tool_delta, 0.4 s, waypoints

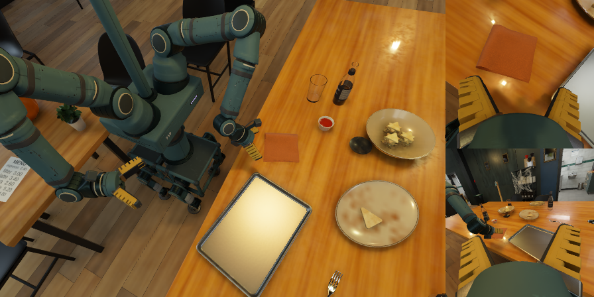R -283 606 281, 99 7 7, 7 0 -100, 87. L 66 853 541, 64 76 1, 2 0 -100, 87. Camera 941, -8 85 53, 100 9 0

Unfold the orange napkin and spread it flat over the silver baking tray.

R500500500 L504501547503500497466
